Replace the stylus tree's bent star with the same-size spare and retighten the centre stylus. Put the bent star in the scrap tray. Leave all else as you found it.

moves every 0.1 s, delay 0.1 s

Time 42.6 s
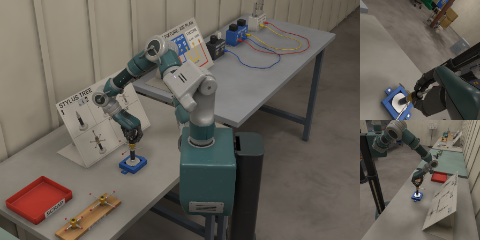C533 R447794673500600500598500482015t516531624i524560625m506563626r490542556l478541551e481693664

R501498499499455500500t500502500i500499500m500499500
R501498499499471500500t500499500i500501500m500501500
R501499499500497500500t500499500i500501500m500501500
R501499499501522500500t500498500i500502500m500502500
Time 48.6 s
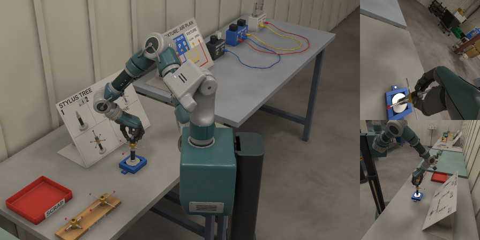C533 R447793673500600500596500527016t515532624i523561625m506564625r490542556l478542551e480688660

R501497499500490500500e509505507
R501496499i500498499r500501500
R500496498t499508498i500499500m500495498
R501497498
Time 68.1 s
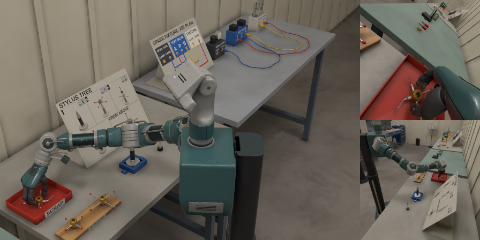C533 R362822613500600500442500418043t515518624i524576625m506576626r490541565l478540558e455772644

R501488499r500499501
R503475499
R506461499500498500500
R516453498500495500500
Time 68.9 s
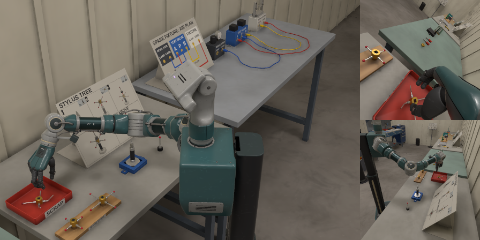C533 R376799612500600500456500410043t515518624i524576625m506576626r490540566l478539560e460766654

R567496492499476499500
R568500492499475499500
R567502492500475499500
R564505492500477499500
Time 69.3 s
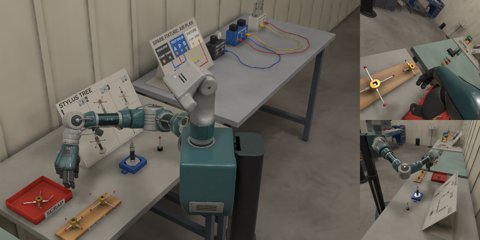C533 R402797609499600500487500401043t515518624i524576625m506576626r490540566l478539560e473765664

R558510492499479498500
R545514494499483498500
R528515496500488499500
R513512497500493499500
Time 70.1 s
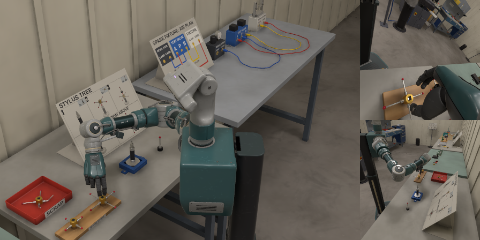C533 R424804607500600500518500402043t515518624i524576625m506576626r490540566l478539560e485764670

R501506499500501500500
R501514500
R502522500500502500500
R502524499
R501522499
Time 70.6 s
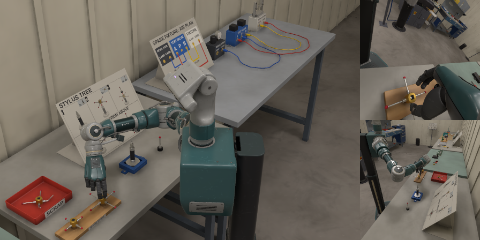C533 R424809607500600500516500401043t515518624i524576625m506576626r490540566l478539560e487765670

R501515499
R501508499
hold
hold
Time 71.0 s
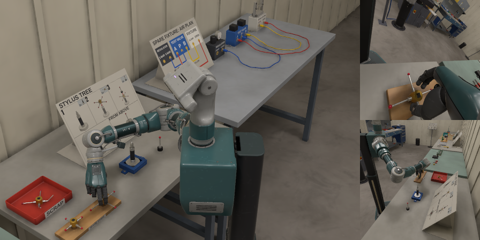C533 R424816607500600500515500401043t515518624i524576625m506576626r490540566l478539560e488767670

Rt500503500i500497500m500496500
Rt500509500i500491500m500491500
Rt500512500i500488500m500487500
Rt500511500i500488500m500488500
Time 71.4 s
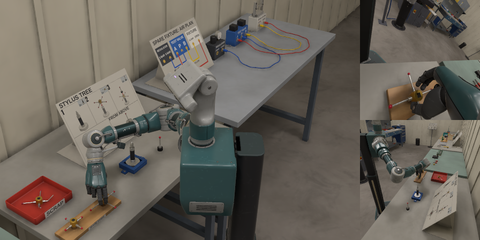C533 R424816607500600500515500401027t515526625i524568626m506567626r490540566l478539560e488767670

Rt500504500i500494500m500494500
Rt500501499i500499499m500498498
Rt500507498i499498499m500496497r500500499l501501498
Rt501513496i499496498m500493496r500500497
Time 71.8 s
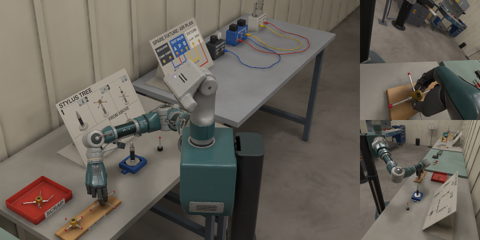C533 R424816607500600500515500401021t515527625i524563625m506564626r490540566l478539560e488767670

Rt501514496i499494498l501501497
Rt500512497i499495499m500493498r500500497
Rt500509498i500497499m500494498r500500497l501500498
Rr500500497l500500498
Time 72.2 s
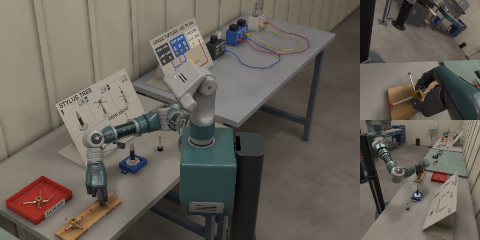C533 R424816607500600500515500401019t516529624i523562625m506564625r490540563l479540557e488767670

Rr500500497l500500498
Rr500501497l500500498
R501495499
R501488499r500501497l500501498
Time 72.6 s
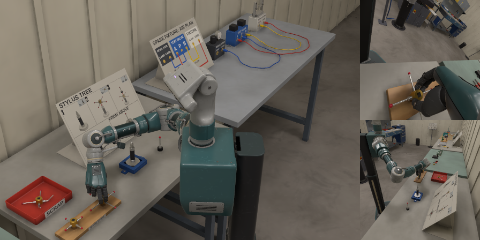C533 R424816607500600500515500401019t515529624i524562625m507564625r490540559l479540554e488767670

R501478501
R503468505
R507459516r500501499l500501498
R512453531t500511497i499496499m499493497
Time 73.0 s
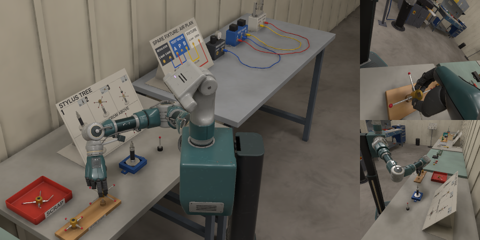C533 R425806609500600500515500401019t515529624i524562625m507564626r490541557l478541552e488764671

R517453545500499500500t501513496i499495499m499492497r500502499
R520458554
R522468560500498499500
R523479564
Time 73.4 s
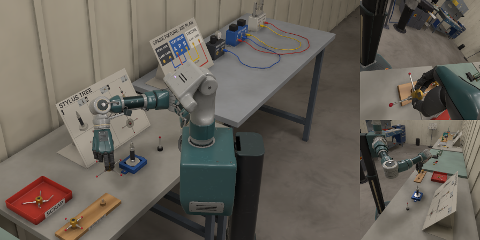C533 R431788628499600500516500401018t516530624i524561625m506564625r490543556l478542551e497751678

R524488566500498499500t500512497m500491497
R525494568500498499500
R525500566
R523505562
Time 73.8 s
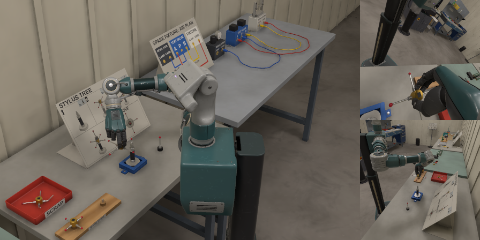C533 R440784655500600499519499402018t516529624i524561625m506563626r490543556l478542551e511734681

R518510548501499499500
R512513529
R506512512
R503507503
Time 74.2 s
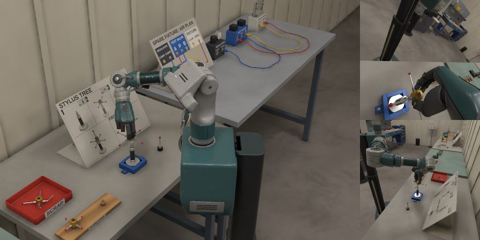C533 R446788673500600499520499402018t516529624i524561625m506563626r490543556l478542551e515727681

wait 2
R501499498
hold
R503500498500498500500
R504501498500496500500
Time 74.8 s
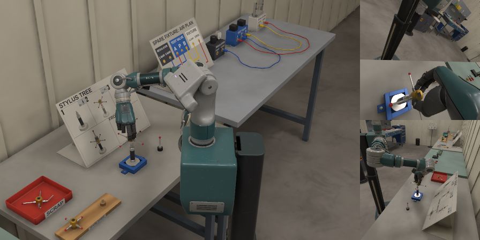C533 R447789673500600500520500402018t516529624i524561625m506563626r490543556l478542551e515727681

R504503499
R502505499
R502505499
R501505498
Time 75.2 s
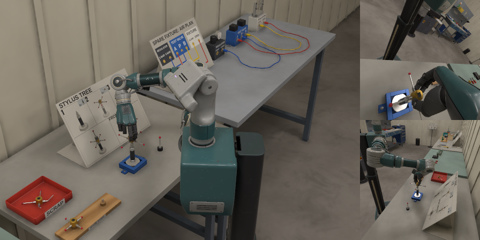C533 R447791673500600500523500403018t516529624i524561625m506563626r490543556l478542551e515727681

R501505498
R501505498t499513496m500492497
R502505499
R501505499
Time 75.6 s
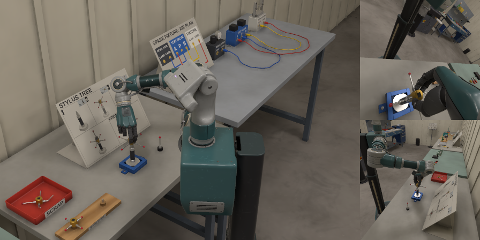C533 R447793673500600500523500403018t515529624i524561625m506563626r490543556l478542551e515728681

R501505499
R501505499
R501505498
R501505498
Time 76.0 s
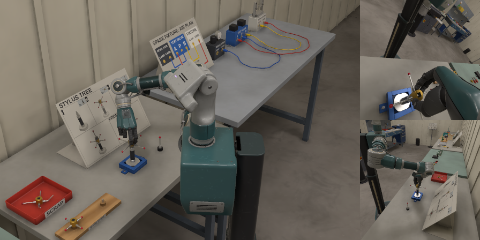C533 R448796673501600500523500403018t515529624i524561625m506563626r490543556l478542551e514729681

R501505498500499501500
R501505499
R501505499
R501505499
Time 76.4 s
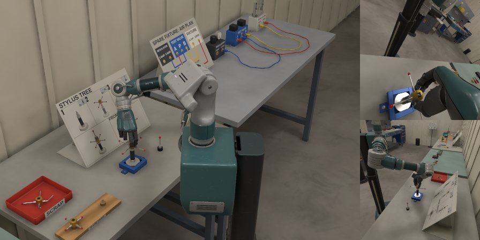C533 R448798673500600500524500403018t515529624i524561625m506563626r490543556l478542551e514729681

R501504498
R501498498
hold
R500499499
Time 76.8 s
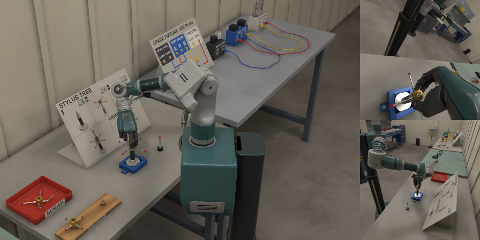C533 R448799673500600500524500403018t515529624i524561625m506563625r490543556l478542551e514730681

hold
hold
hold
Rt500507498i500498499m500496498
Rt499500500i500499500m500499500
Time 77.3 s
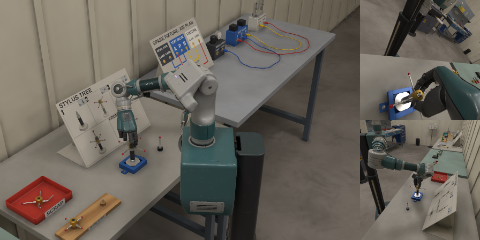C533 R447799673500600500524500403018t515529624i524561625m506563626r490543556l478542551e514730681

Rt500499500i500501500m500501500
R501498499t500499500i500502500m500502500
R501491499t500498500i500503500m500503500
R502483500t500498500i500503500m500503500
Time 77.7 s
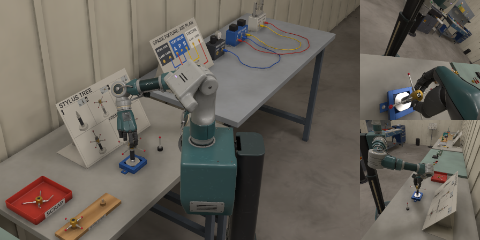C533 R447798673500600500524500403022t515527624i524562625m506565626r490543556l478542551e514730681

R509476507500496500500t500492500i500510500m500509500r500499504l500499503
R519475517500490500500t500492500i500511500m500509499
R531482532500481500500r500498507l501498506
R541492543500474499500i500504500l501499504
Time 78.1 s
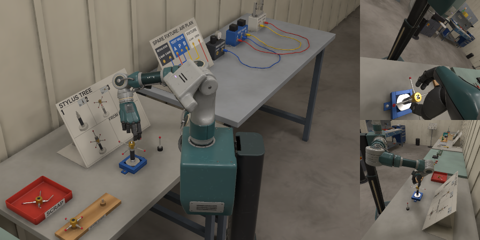C533 R452790678499600500533500405039t515519624i524573625m506574625r490542559l478541553e516725681

R546500549499468499500m500501500r500501503l500500503
R546505548499465499500r500500502l500500502
R538517538500466499500r500500502
R528528526500469499500
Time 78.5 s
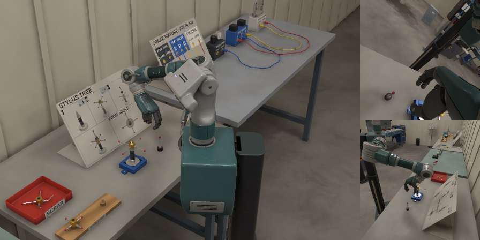C533 R469790697499600499570500428043t515518624i524575625m506576625r490541564l478540558e519720680

R515530514500475499500r500499501l501500501
R507525505500482499500r500499501
R502514500501491500500
Rl500500501
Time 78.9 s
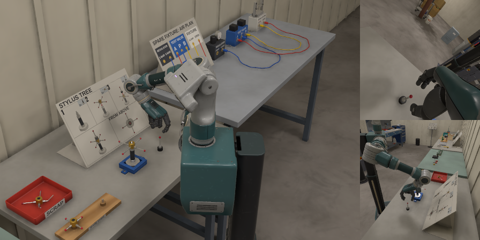C533 R474801703500600499588499453043t515518624i524575625m506576625r490540566l479539559e517722681

hold
hold
hold
R501508498
R502517497
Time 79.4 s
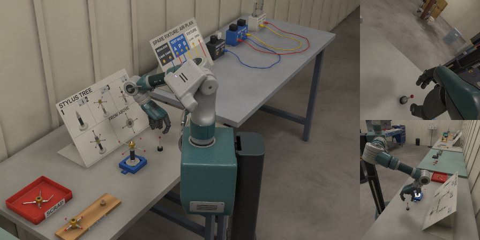C533 R474802703500600500589500454043t515518624i524575625m506576625r490540566l479539560e517722681

R502531497
R502539497
R502541497
R502534498
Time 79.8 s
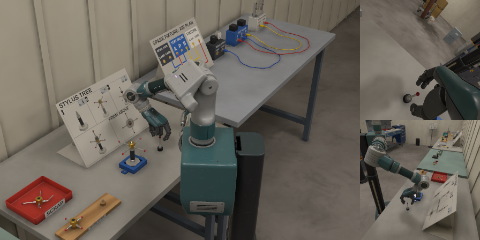C533 R475813703500600500589500454043t515518624i524575625m506576625r490540566l479539560e515727681

R501524499
R501516498
R501508498
hold
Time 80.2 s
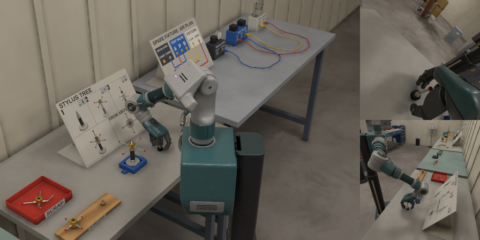C533 R475824702500600500589500454043t515518624i524575625m506576625r490540566l479539560e513734681

hold
Rt500503500i500498500m500498500
R501499499t500508500i500493500m500492500
Rt500512500i500489500m500489500
Rt500511500i500489500m500488500
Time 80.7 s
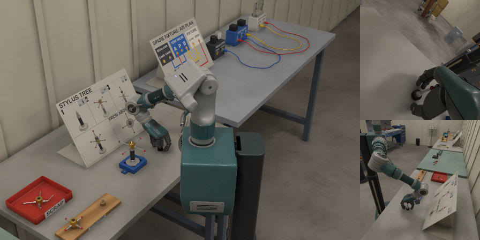C533 R475825702500600500589500454037t515521624i524573625m506573625r490540566l479539560e513734681

Rt500504500i500496500m500499500
Rt501503499i499499500m500498499r500500499l500500499
Rt501508497i499497499m500496498r500500497l500500497
Rt501510497i499496499m500494498
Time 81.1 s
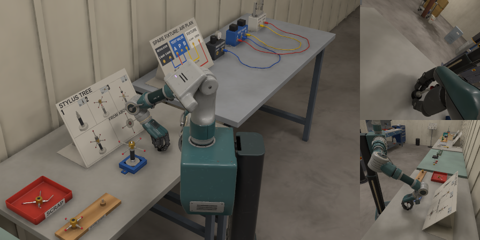C533 R475825702500600500589500454021t515529624i524564625m506565625r490540566l479539559e513734681

Rt500506499m500496499r500500497l501500497
Rt500506499m500496499r500500497l501501498
Rt500507499i499496499m500495499r500500497l501501498
Rt500509498r500500497l500500498
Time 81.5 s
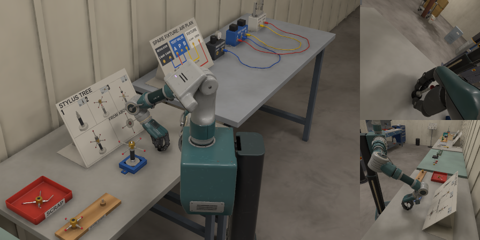C533 R475825702500600500589500454018t515531624i524563625m506564625r490540562l479540556e513734681

Ri500495499r500500497l500500498
Rt500510497m500494498l500500498
R501495499500499500500r500501498l500501498
R501487499t500511497i499495499l500501498
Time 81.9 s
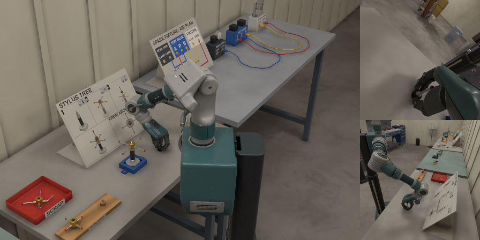C533 R475825702500600500589500454017t515531624i524563625m506563625r491540559l479540553e513734681

R501472499500497500500
R501457499500492500500m500493498r499501499l500501499
R499443497500485500500t500511497
R496435495500479500500t500512496i499494498r499501499
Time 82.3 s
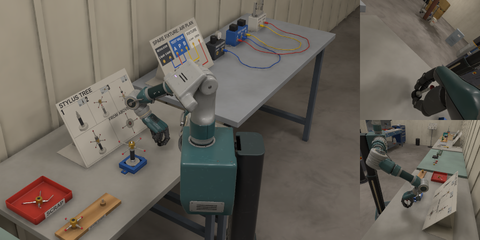C533 R475815702500600500591500458017t515531624i524563625m507563625r490541557l478541551e515728681

R488438487500474500500t501513496m499493497r500502499
R477448475499470500500
R471464469499473500500e493498500
R473482472500480500500e487503501
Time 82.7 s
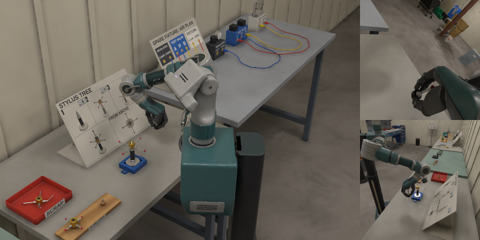C533 R470791697500600500600500492017t515531624i524562625m506563625r490543556l478542551e519717680

R478495477500485500500e486509502
R481500479500487500500e486516503
R482499479500488500500e488515503
R483499479500489500500e485506501
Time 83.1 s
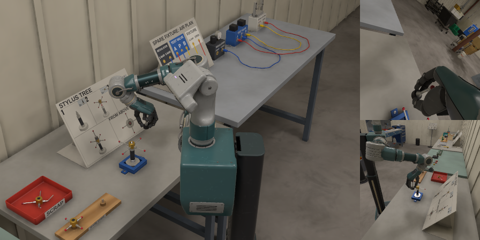C533 R460786688500600500599500517016t515531624i524562625m506563625r490543556l478542551e514720680

R483500480500491500500e481490498
R482502480499491500500e475473494
R482502480499491501500e472468491
R484504481499491501500e474471490
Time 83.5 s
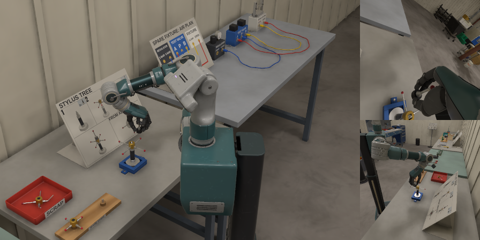C533 R453787680501600500595499530016t515531624i524562625m506563625r490543556l478542551e506717680

R488508485500493501500e477476490
R492510490500495500500t500512496m500493497e479483491
R497507494e489491495
hold
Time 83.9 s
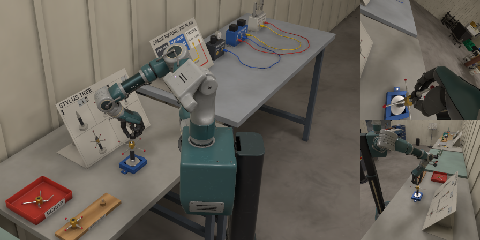C533 R448790673500600500592499540016t515531624i524562625m506563625r490543556l478542551e495706675

hold
hold
hold
hold
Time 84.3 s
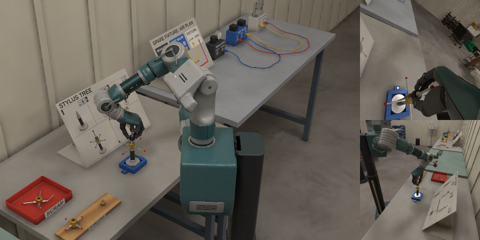C533 R447791673500600500591500540017t515531624i524562625m506563625r490543556l478542551e495705675

R499500498
R499502498
R499503498
R500504499
R501505499
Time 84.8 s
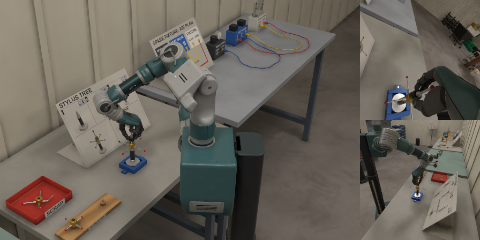C533 R447792673500600500592500540017t515531624i524562625m506563625r490543556l478542551e493705674

R502505499
R501504499
R501504499
R501505499
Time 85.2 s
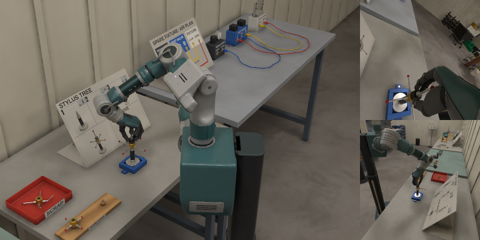C533 R447794673500600500592500540016t515531624i524562625m506562625r490543556l478542551e492706674

R501499499
hold
hold
hold
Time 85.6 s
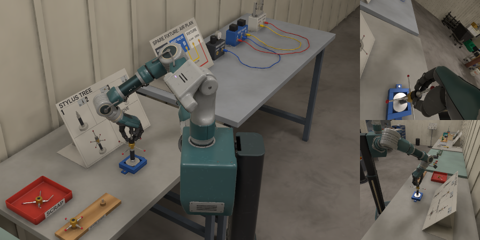C533 R446794673500600500592500540016t515531624i524562625m506563625r490543556l478542551e492706674

hold
Rt499513497
R502499499500503500500
R502499499500514500500
R502500499500528501500
